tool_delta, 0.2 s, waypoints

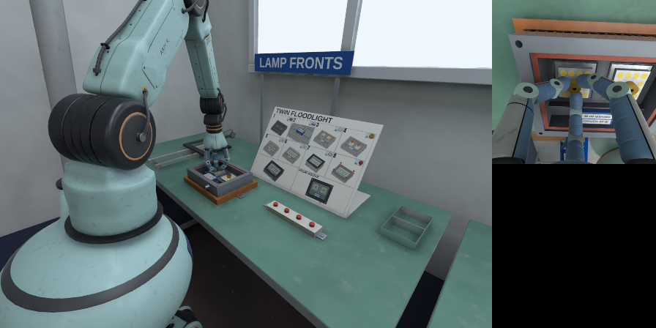R -121 396 843, 0 100 1, 24 1 -97, 14, tips 0 -15 146, 14 4 147, -11 10 146. Base. Camera 450, 0 41 91, 100 1 0

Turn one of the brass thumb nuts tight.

R500500500500500500507t500496500i504502500m496502500 B500500500
